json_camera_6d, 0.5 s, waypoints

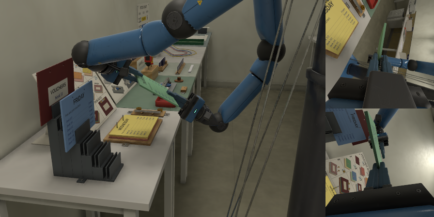R 23 -47 1165, -84 -45 -32, 52 -83 -20, 5. L -89 -111 1133, 63 21 75, 52 -83 -20, 13. Base. Camera 533, 0 -94 -34
{"right": {"position": [0.023, -0.047, 1.165], "rotation": [0.173, 0.334, -0.926, 0.521, -0.829, -0.202], "gripper": 0.005}, "left": {"position": [-0.089, -0.111, 1.133], "rotation": [-0.577, -0.516, 0.633, 0.522, -0.829, -0.200], "gripper": 0.013}, "base": [0.000, 0.000, 0.000]}

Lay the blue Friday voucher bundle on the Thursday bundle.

{"right": {"position": [0.024, -0.047, 1.166], "rotation": [0.173, 0.335, -0.926, 0.522, -0.829, -0.202], "gripper": 0.000}, "left": {"position": [-0.100, -0.115, 1.118], "rotation": [-0.575, -0.521, 0.630, 0.529, -0.825, -0.200], "gripper": 0.016}, "base": [0.000, 0.000, 0.000]}
